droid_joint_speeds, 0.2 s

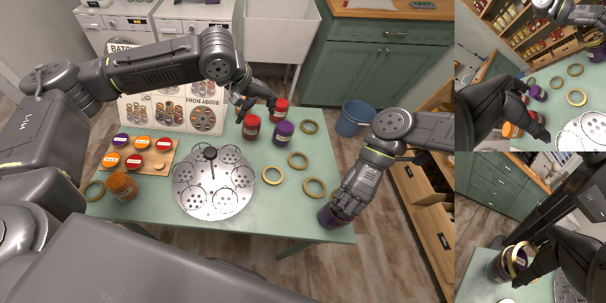R joints 107 44 -131 102 134 -81 -127, 374 -212 136, -7 2 -100, -96 25 7, 68, tips 12 -3 105, 18 77 106, 3 78 105, -11 74 102, -24 76 91. L joints 80 44 -75 114 74 -65 21, 496 62 237, 0 0 -100, -65 76 0, 81, tips 13 11 103, 18 -87 105, 3 -89 105, -11 -90 102, -24 -87 86. Torso joints 791. Base. Camera 123 22 600, 54 17 -82, 30 -95 0

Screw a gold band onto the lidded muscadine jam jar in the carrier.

[0.10, -0.12, -0.35, -0.06, 0.18, 0.15, -0.25, 0.34, 0.000, 0.000, 0.000, 0.000, 0.000, 0.000, 0.000, 0.000, 0.000, 0.000, 0.000, 0.000, 0.000, 0.000, 0.000, 0.00, 0.00, 0.00, 0.01, 0.00, 0.00, 0.00, 0.00, 0.000, 0.000, 0.000, 0.000, 0.000, 0.000, 0.000, 0.000, 0.000, 0.000, 0.000, 0.000, 0.000, 0.000, 0.000, -0.001, 0.000, 0.000, 0.00]
